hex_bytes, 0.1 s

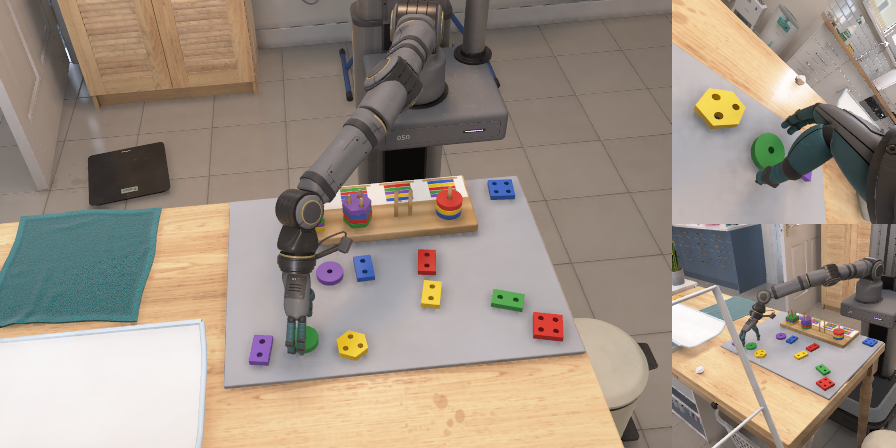R -108 1020 768, 1 100 0, -18 0 -98, 68, tips 13 -1 104, 18 80 105, 3 80 105. Base. Camera 1813, -4 70 71, 100 5 0

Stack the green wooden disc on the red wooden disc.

7F97FB8488008008003488068328018017D68048007D7800800800800
